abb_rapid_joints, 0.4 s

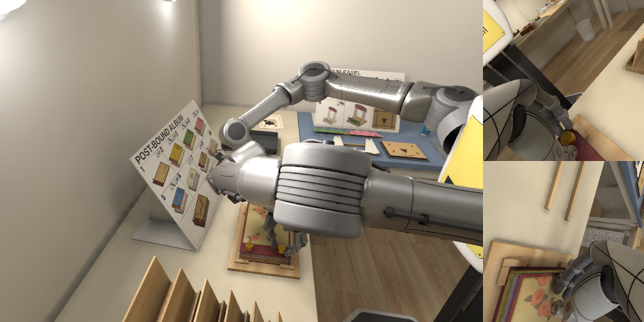R joints 81 49 -98 76 -47 90 -33, 538 -123 865, -28 72 -64, -69 -61 -39, 8, tips 17 38 135, 25 63 135, 7 63 135, -11 44 71. L joints 97 28 -109 80 -47 87 38, 493 32 863, 1 1 -100, 95 -30 0, 22, tips 15 -31 134, 26 -69 135, 7 -69 135, -11 -44 71. Torso joints 648. Base. Camera 535 551 1411, 11 -85 -52, -99 -15 4
T_ROB_R: MoveAbsJ [81.4,49.3,-97.5,76.2,-46.5,89.9,-33.2], vmax, fine, tool0;
T_ROB_R: g_MoveTo 8.0;
T_ROB_R: Set_thumb [16.5,38.4,134.6];
T_ROB_R: Set_index [25.3,62.7,135.1];
T_ROB_R: Set_middle [6.6,62.5,135.1];
T_ROB_R: Set_ring [-10.6,43.6,71.3];
T_ROB_L: MoveAbsJ [97.4,28.4,-109.2,79.5,-46.7,87.0,37.5], vmax, fine, tool0;
T_ROB_L: g_MoveTo 21.6;
T_ROB_L: Set_thumb [15.4,-31.3,133.8];
T_ROB_L: Set_index [25.8,-69.3,135.0];
T_ROB_L: Set_middle [7.1,-68.9,135.3];
T_ROB_L: Set_ring [-10.7,-43.5,70.9];
Set_torso [648.2];
Set_base [0.0,0.0,0.0];

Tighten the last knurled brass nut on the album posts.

T_ROB_R: MoveAbsJ [81.2,49.2,-97.6,76.0,-46.7,89.8,-33.3], vmax, fine, tool0;
T_ROB_R: g_MoveTo 13.0;
T_ROB_R: Set_thumb [16.4,38.5,134.5];
T_ROB_R: Set_index [27.8,73.4,138.2];
T_ROB_R: Set_middle [6.6,62.4,135.8];
T_ROB_R: Set_ring [-10.6,43.8,71.9];
T_ROB_L: MoveAbsJ [93.9,35.6,-107.9,83.3,-39.3,75.1,56.7], vmax, fine, tool0;
T_ROB_L: g_MoveTo 12.0;
T_ROB_L: Set_thumb [15.7,-35.9,134.8];
T_ROB_L: Set_index [25.8,-63.7,136.0];
T_ROB_L: Set_middle [7.1,-64.9,135.5];
T_ROB_L: Set_ring [-11.3,-43.3,70.4];
Set_base [0.0,-0.1,0.0];
